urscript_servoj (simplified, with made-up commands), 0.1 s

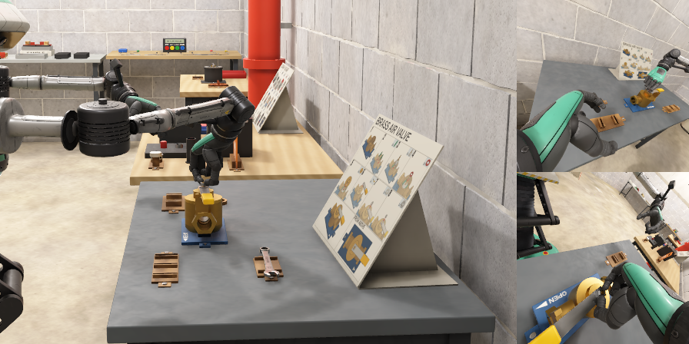R joints 97 29 -85 63 123 -85 -78, 561 -90 107, 0 0 -100, -36 93 0, 4, tips 18 33 107, 18 61 108, 6 43 74, -10 40 66, -22 40 59. L joints 109 88 -103 96 147 -57 -6, 479 309 172, -20 -78 -59, -97 25 1, 67, tips 15 -6 124, 23 -87 125, 6 -88 125, -10 -41 66, -21 -39 59. Torso joints 223. Base. Camera 198 -1937 534, 25 95 -20, 97 -25 0
right: servoj([1.6949, 0.5073, -1.4820, 1.0951, 2.1414, -1.4864, -1.3642])
right: rq_move(245)
right: set_thumb([0.018, 0.033, 0.107])
right: set_index([0.018, 0.061, 0.108])
right: set_middle([0.006, 0.043, 0.074])
right: set_ring([-0.010, 0.040, 0.066])
right: set_little([-0.022, 0.040, 0.059])
left: servoj([1.9030, 1.5417, -1.7922, 1.6831, 2.5662, -0.9968, -0.1081])
left: rq_move(78)
left: set_thumb([0.015, -0.006, 0.124])
left: set_index([0.023, -0.087, 0.125])
left: set_middle([0.006, -0.088, 0.125])
left: set_ring([-0.010, -0.041, 0.066])
left: set_little([-0.021, -0.039, 0.059])
set_torso([0.223])
set_base([0.000, 0.000, 0.0000])

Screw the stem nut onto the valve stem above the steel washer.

right: servoj([1.6926, 0.5091, -1.4802, 1.0951, 2.1427, -1.4847, -1.3649])
right: rq_move(250)
right: set_thumb([0.018, 0.034, 0.106])
right: set_index([0.018, 0.061, 0.107])
right: set_little([-0.021, 0.040, 0.059])
left: set_thumb([0.015, -0.006, 0.125])
left: set_index([0.023, -0.088, 0.125])
left: set_ring([-0.010, -0.041, 0.065])
set_base([0.000, 0.000, 0.0002])
